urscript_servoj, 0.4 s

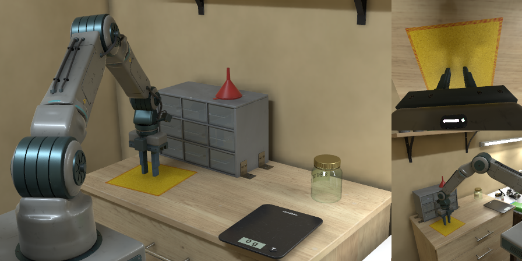R joints -34 55 -7 81 8 45 17, 584 305 23, 0 0 -100, 14 -99 0, 30. Torso joints 566. Camera -473 -869 656, 70 65 -31, 67 -74 -4
servoj([-0.6015, 0.9535, -0.1192, 1.4051, 0.1363, 0.7886, 0.2948])
rq_move(186)
set_torso([0.566])

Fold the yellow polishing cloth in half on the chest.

servoj([-0.5991, 0.9647, -0.1170, 1.4051, 0.1370, 0.7770, 0.2929])
